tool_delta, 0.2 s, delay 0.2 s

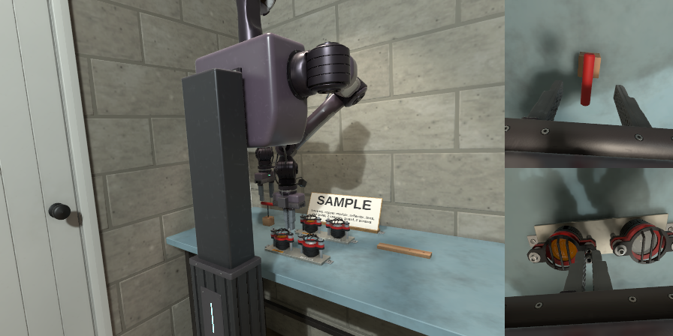R 113 337 1022, 0 100 -1, 75 0 -66, 8. L 49 300 1370, 0 100 0, -66 0 -75, 65. Base. Camera 439, -1 11 99, 100 7 0

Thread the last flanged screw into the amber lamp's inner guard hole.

R500500514500500500498 B500500500
